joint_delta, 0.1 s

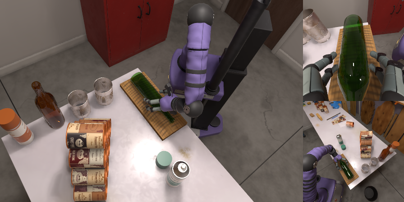R joints -66 31 26 112 132 -83 76, 238 333 62, 59 -45 -67, -70 -70 -14, 81, tips 19 -48 146, 18 49 147, -18 49 147, -18 -48 146. Torso joints 506. Camera 265 918 1000, -1 -52 -85, -98 -14 10

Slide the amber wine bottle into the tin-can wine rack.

R501489503494506489489513t500494500i500506500m500506500r500493500
